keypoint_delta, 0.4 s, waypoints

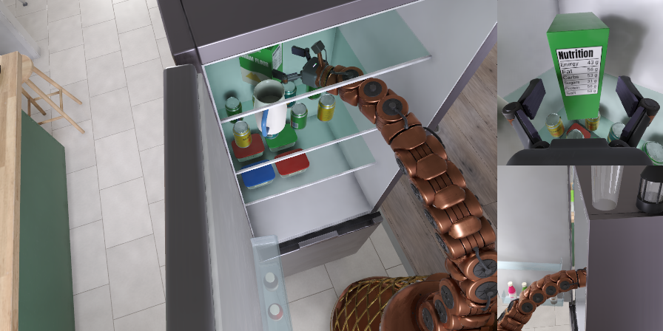R 29 782 752, -81 11 58, 58 0 82, 96. Camera 2181, -8 89 46, 100 9 0

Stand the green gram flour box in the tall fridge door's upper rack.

R452501532500497501500495501
